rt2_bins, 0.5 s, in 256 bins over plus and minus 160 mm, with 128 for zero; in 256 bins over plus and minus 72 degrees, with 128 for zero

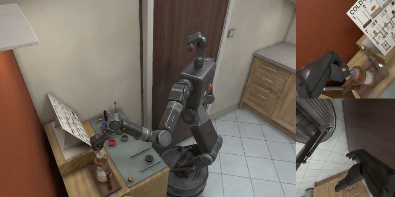R 91 -196 717, -81 -41 -42, 54 -26 -80, 96, tips 15 -12 123, 21 106 124, 4 106 125, -13 107 122, -28 104 102. L 261 749 1077, 1 2 -100, -66 -75 -2, 0, tips 15 -37 124, 16 -55 126, 7 -45 63, -10 -43 56, -22 -42 51. Base. Camera -422 1314 2055, 42 -68 -59, -85 -53 0

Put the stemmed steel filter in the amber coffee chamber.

0 128 128 128 128 128 128 0 128 128 128 128 128 128 128 128 128 128 128 128 128 128 128 128 128 90 128 128 128 255 128 128 128 128 128 128 128 128 128 128 128 128 128 128 128 128 128 128
